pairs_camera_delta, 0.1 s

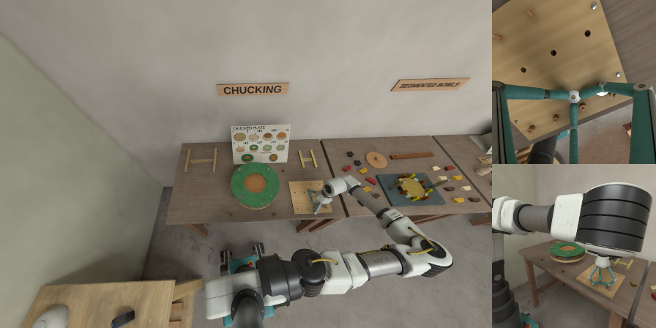R 432 264 1045, 1 53 85, 57 69 -44, 19, tips 0 -16 166, 14 8 167, -14 7 167. Base. Head -10 58. Camera 1007, -1 -53 -85

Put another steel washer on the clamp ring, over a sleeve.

position x=+0 y=-2 z=-5 rotation rx=-0.2 ry=+0.0 rz=+0.0 grip=-14 thumb thumb_x=+0 thumb_y=+5 thumb_z=-2 index index_x=-7 index_y=-5 index_z=-4 middle middle_x=+7 middle_y=-4 middle_z=-3 | base forward=+0 left=+0 turn_left=+0.0 | head pan=+0.1 tilt=+0.0
